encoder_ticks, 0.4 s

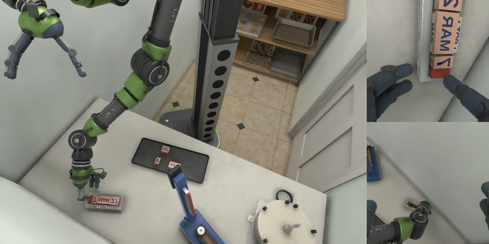R joints -45 50 72 54 -111 34, 472 391 543, 6 81 -58, 94 15 31, 126, tips 0 -75 146, 12 74 147, -12 74 147. L joints 26 19 50 -62 -41 -95, 538 543 64, 9 25 -96, 31 92 26, 38, tips 0 28 146, 12 -27 146, -12 -27 147. Torso joints 825. Base. Camera 231 835 896, -12 -54 -83, -98 21 1
1536,2611,2862,2666,789,2431,126,0,-75,146,12,74,147,-12,74,147,2343,2260,2614,1346,1576,964,38,0,28,146,12,-27,146,-12,-27,147,825,0,0,2048

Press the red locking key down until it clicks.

1536,2612,2860,2665,789,2431,126,0,-75,146,12,74,147,-12,74,147,2326,2289,2494,1204,1590,1128,37,0,28,146,12,-26,146,-12,-27,147,825,0,0,2048
